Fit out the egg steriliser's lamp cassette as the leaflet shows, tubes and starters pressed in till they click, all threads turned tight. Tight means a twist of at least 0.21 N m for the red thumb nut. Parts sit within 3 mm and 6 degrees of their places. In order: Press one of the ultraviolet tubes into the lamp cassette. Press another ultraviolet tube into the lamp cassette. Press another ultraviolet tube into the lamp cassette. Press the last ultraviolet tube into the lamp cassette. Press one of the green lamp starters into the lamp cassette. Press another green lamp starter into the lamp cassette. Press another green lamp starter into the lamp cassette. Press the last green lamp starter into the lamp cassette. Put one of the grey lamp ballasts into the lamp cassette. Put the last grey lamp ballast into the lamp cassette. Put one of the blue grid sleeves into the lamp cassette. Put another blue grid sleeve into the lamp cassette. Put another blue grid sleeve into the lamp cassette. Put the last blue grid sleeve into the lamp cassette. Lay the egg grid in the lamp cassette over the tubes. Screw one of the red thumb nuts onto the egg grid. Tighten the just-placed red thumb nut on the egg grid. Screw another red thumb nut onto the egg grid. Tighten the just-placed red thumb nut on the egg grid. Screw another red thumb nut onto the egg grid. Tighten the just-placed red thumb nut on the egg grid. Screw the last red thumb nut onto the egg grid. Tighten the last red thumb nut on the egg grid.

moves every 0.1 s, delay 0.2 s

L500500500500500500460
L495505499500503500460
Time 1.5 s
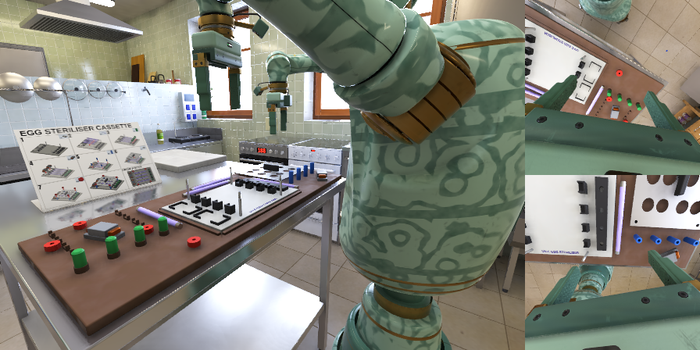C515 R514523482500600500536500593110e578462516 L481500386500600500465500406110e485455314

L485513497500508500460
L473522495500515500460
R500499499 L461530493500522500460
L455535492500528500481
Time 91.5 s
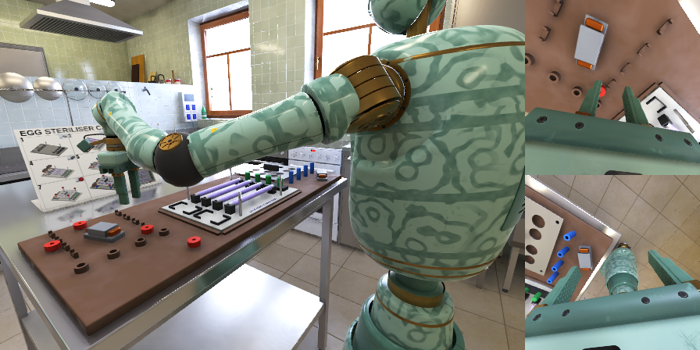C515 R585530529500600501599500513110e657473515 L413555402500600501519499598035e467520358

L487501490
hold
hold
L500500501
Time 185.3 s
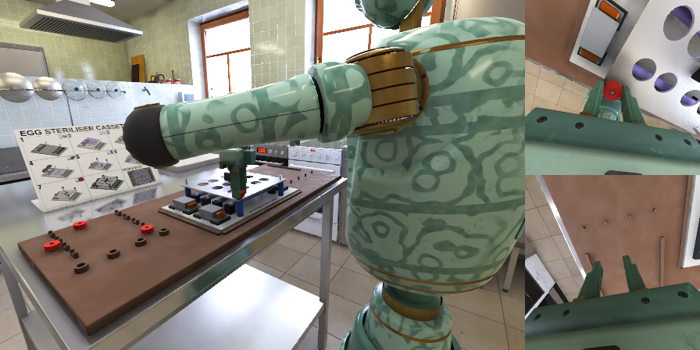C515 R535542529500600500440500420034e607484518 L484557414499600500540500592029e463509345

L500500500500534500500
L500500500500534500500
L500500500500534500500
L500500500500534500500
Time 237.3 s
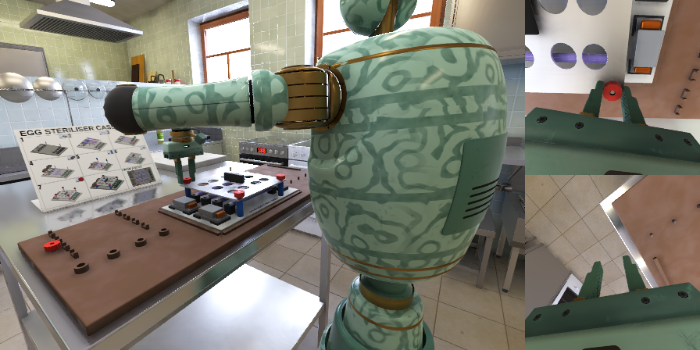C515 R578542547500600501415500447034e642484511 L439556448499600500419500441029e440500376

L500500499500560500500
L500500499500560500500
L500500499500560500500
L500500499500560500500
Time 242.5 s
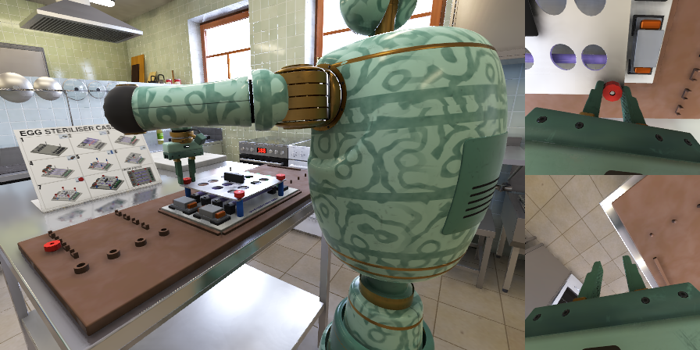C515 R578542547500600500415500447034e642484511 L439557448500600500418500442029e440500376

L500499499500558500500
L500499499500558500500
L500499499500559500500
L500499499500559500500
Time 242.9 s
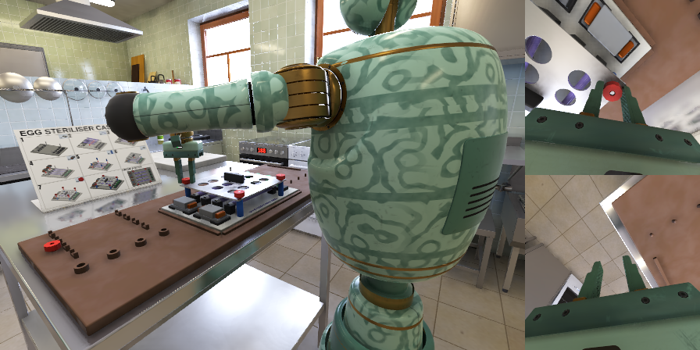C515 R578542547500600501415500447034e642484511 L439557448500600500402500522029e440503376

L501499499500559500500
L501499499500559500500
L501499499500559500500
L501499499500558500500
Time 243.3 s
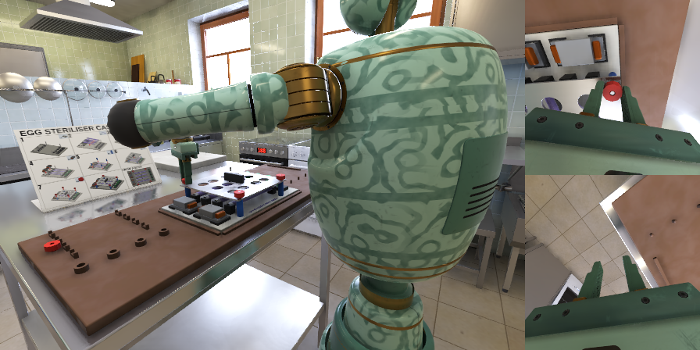C515 R578542547500600501415500447034e642484511 L439557448500600500451500587029e440506376

L500499499500558500500
L500499499500559500500
L501499499500559500500
L501499499500559500500
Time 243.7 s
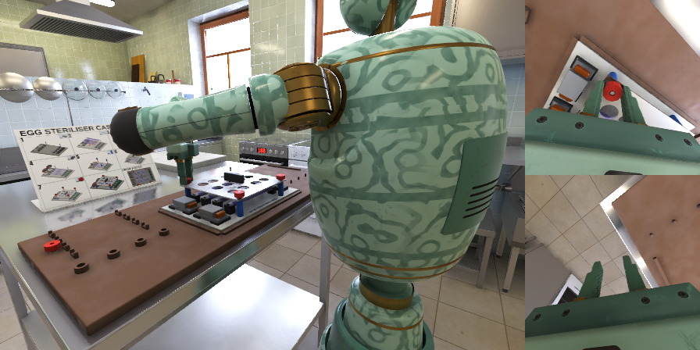C515 R578542547500600501415500447034e642484511 L439557448500600500532500595029e441510376

L501499499500559500500
L501499498500559500500
L500499498500558500500
L500499498500558500500
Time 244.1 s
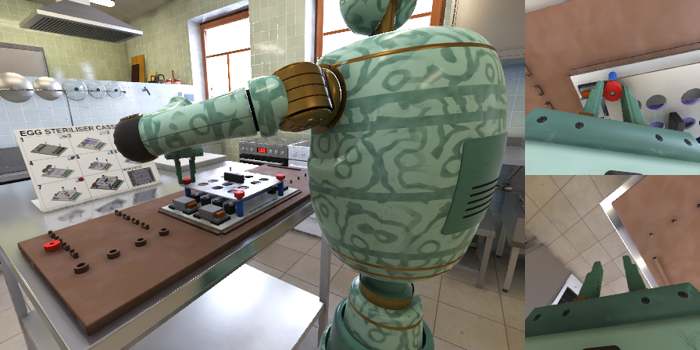C515 R578542547500600501415500447034e642484511 L439557448499600500592500538029e442514377

L500499499500554500500
L500499499500536500500
hold
hold
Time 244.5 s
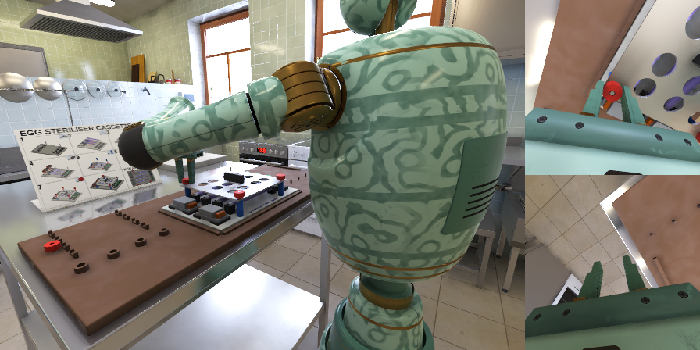C515 R578542547500600500415500447034e642484511 L439557448499600500591501459029e443518377

hold
L500499498500475500510
L500499498500451500508
L500499499500438500500
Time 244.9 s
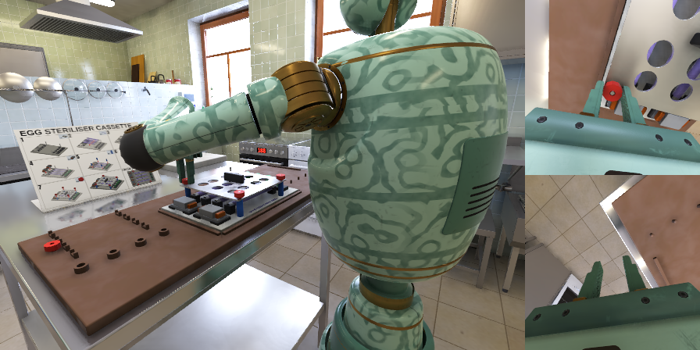C515 R578542547500600501415500447034e642484511 L439557448499600500585501447029e443518378

L501499500500437500500
L501499500500438500500
L500500499500438500500
L500500499500438500500
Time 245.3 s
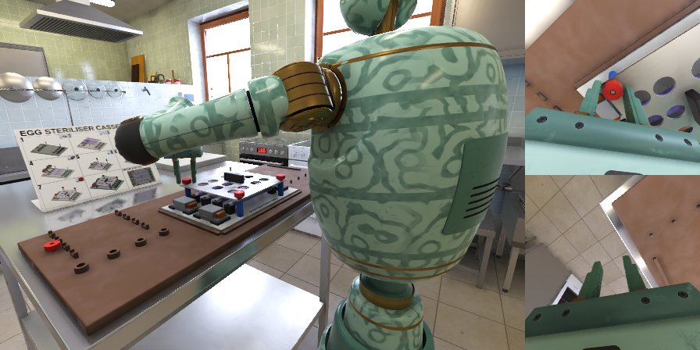C515 R578542547500600501415500447034e642484511 L439557448499600500597501522037e442514377

L500499500501438500500
L500499500501438500500
L500499499500438500500
L501500499500438499500
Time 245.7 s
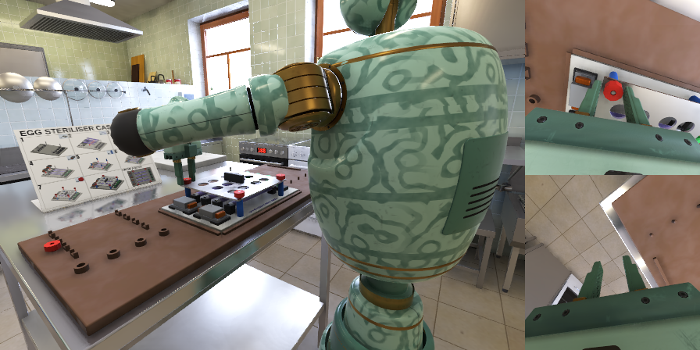C515 R578542547500600501415500447034e642484511 L439557448499600500544500590037e441510376

L501499500500438499500
L500499500500438500500
L500499500500438500500
L501500499500438500500
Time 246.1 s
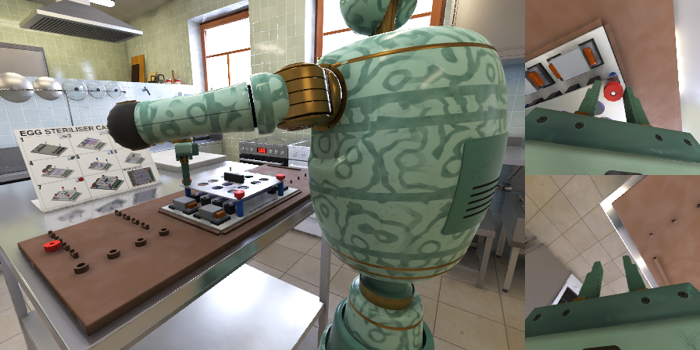C515 R578542547500600501415500447034e642484511 L439557448500600501458499591037e440506375

L501500499500438499500
L500499500500438499500
L500499500500438500500
L500499500500438500500
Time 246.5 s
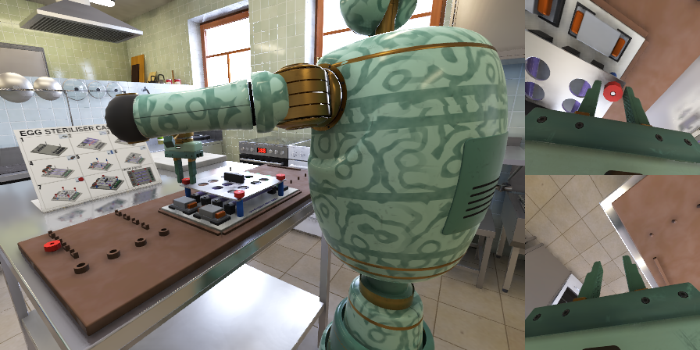C515 R578542547500600501415500447034e642484511 L439557448500600501401500513037e440502375

L500500499500438500500
L500499499500438499500
L500499499500438499500
L500499500500438500500
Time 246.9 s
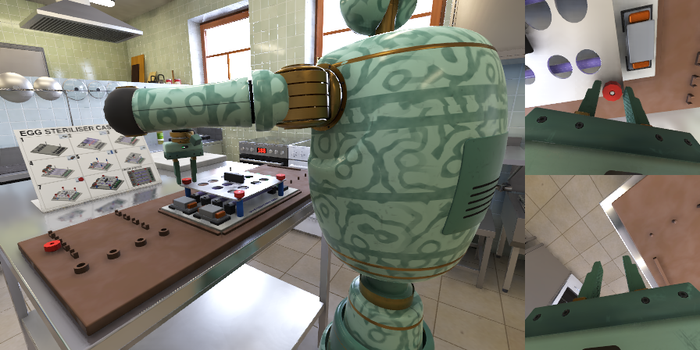C515 R578542547500600501415500447034e642484511 L439557448500600500428500431037e440499375

L501500500500442500500
L501499500500463500500
hold
L500499499500498500500
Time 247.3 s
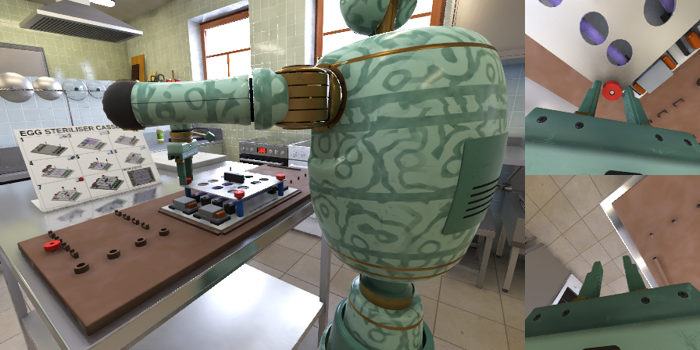C515 R578542547500600501415500447034e642484511 L439557448500600500495500400037e440497376

hold
L500500500500504500463
L500500500500523500500
L500500500500543500500
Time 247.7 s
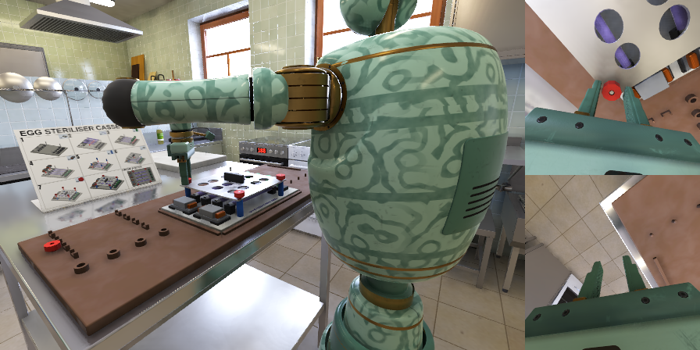C515 R578542547500600501415500447034e642484511 L439556448500600500508500400037e440497376

L500500499500554500500
L500500499500556500500e500503499
L500500499500556500500
L500500499500556500500
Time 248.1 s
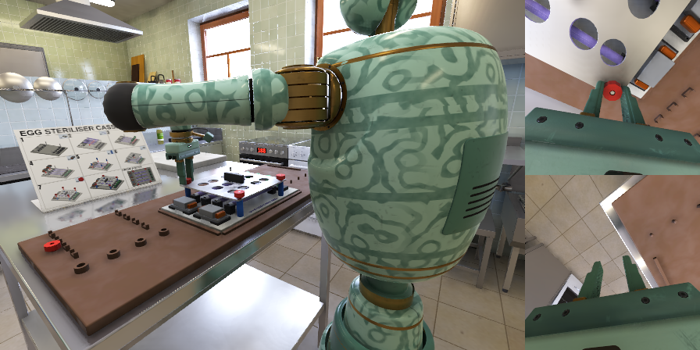C515 R578542547500600501415500447034e642484511 L439557448500600500458500409028e440499376

L500500499500557500500
L500500499500557500500
L500500499500556500500
L500500499501556500500
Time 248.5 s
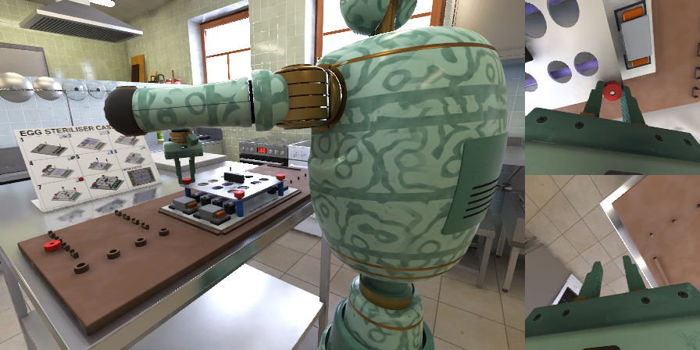C515 R578542547500600501415500447034e642484511 L439557448500600500405500468028e440501376

L500500499501556500500
L500500499500556500500
L500500499500556500500
L500499499500555500500
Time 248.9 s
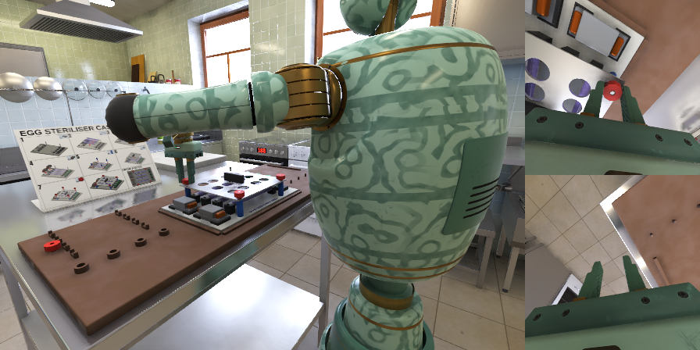C515 R578542547500600501415500447034e642484511 L439557448500600501411500546028e440504375

L500499499500547501500
L500499499500538501500
L500499499500533500500
L500499499500532500500
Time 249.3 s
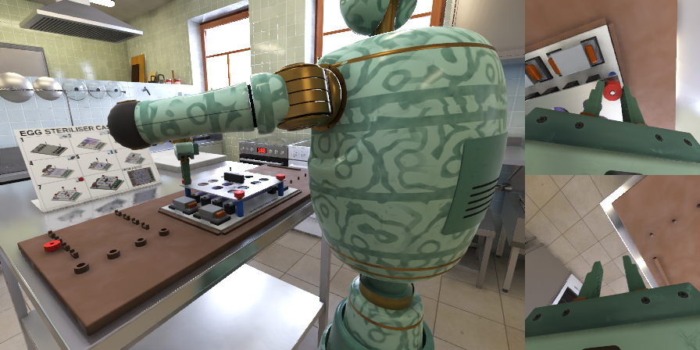C515 R578542547500600500415500447034e642484511 L439557448500600500467500594028e440507376

L500499499500532500500
L500499499500532500500
L500499499500532500500
L501499499500531500500
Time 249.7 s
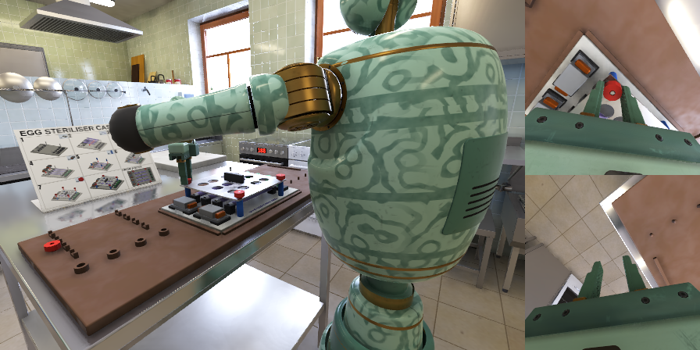C515 R578542547500600501415500447034e642484511 L439557448500600500513500599028e441509376

L501499499500524500500
L500499499500494500500
hold
hold
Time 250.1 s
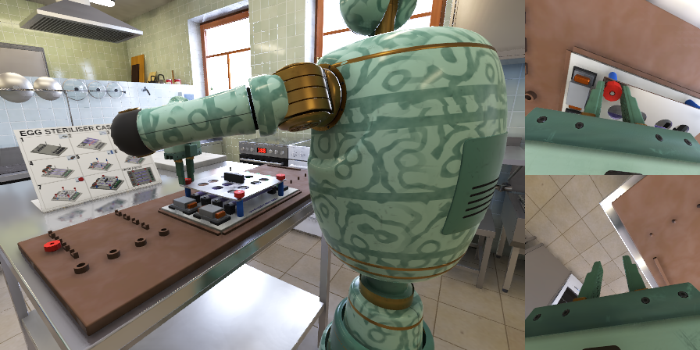C515 R578542547500600501415500447034e642484511 L438557448500600500551500586027e441510376

hold
hold
L500499499500503500500
L500499499500507500500
L501499499500509500500
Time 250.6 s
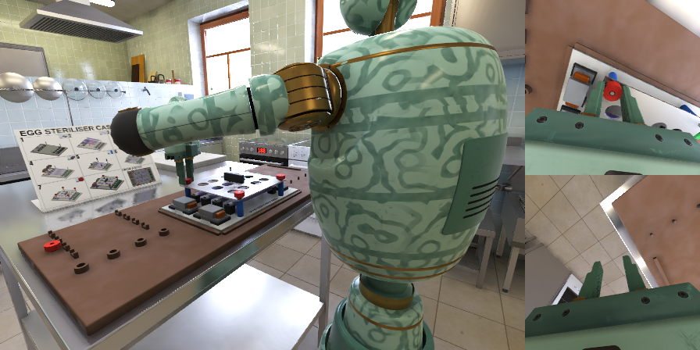C515 R578542547500600501415500447034e642484511 L438557448500600500541500591027e441510376

L501499499500508500500
L500499499500506500500
hold
hold
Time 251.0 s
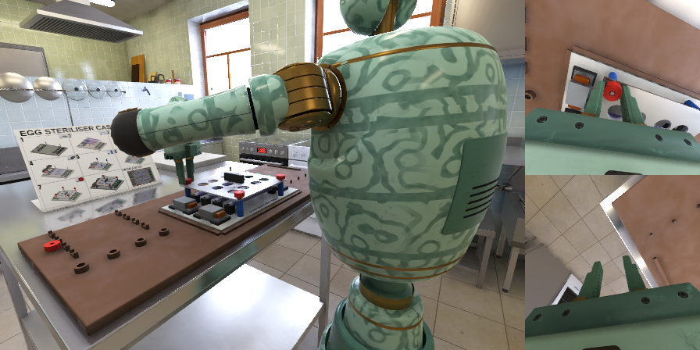C515 R578542547500600501415500447034e642484511 L438557448500600500549500587027e441510376

hold
hold
L500499499500503500500
L500499499500505500500
L500499499500506500500
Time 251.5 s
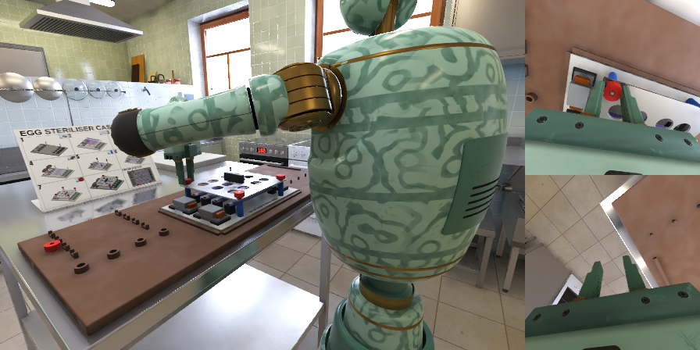C515 R578542547500600501415500447034e642484511 L438557448500600500551500586027e441510376

L500499499500506500500
hold
hold
L500499499500502500517
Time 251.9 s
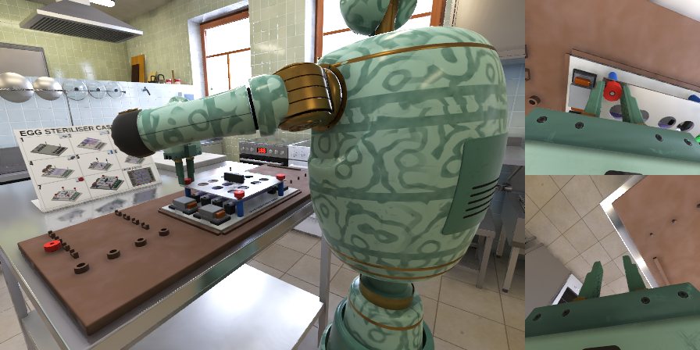C515 R578542547500600501415500447034e642484511 L438557448500600500555500583027e441511376

L500498499
L501497499
L501495500
L500486499
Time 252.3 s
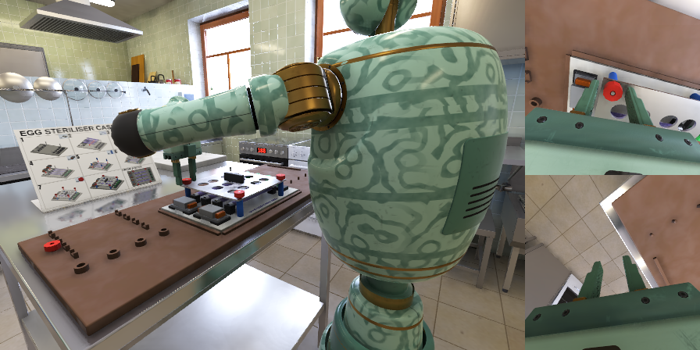C515 R578542547500600501415500447034e642484511 L438556448500600500557500582044e441510376

L498477497500498500500
L490476488500493500500
L481482478500487500500
L470490466500479500500
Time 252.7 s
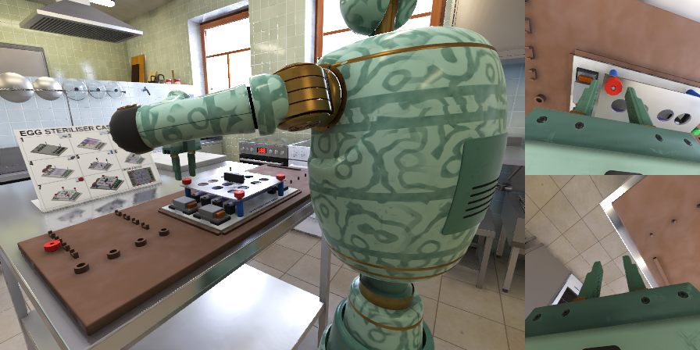C515 R578542547500600501415500447034e642484511 L438551447500600500556500583044e441508376

L462496457500474500500
L459501453500470500500
L458503453500467500500
L458505453499466500500
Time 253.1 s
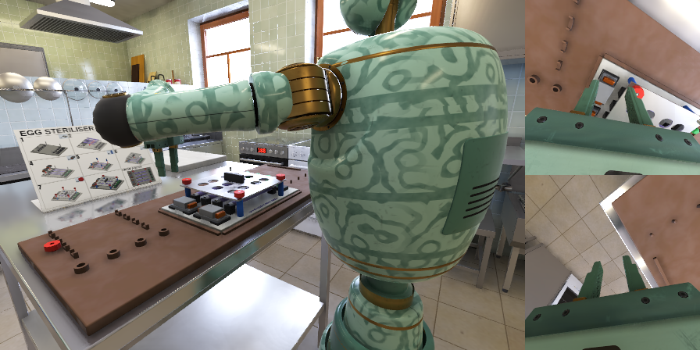C515 R578542547500600500415500447034e642484511 L427546434500600501532499595044e440503364

L458508452499465500500
L458510452500465500500
L458511453500465501500
L459511453500467501500
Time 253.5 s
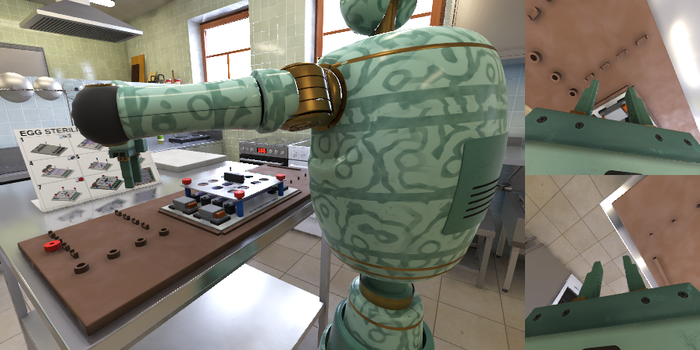C515 R578542547500600501415500447034e642484511 L411548414500600501484500599044e443501350

L460513454499468500500
L460514455499470500500
L463515459500474501500
L471513467500481501500
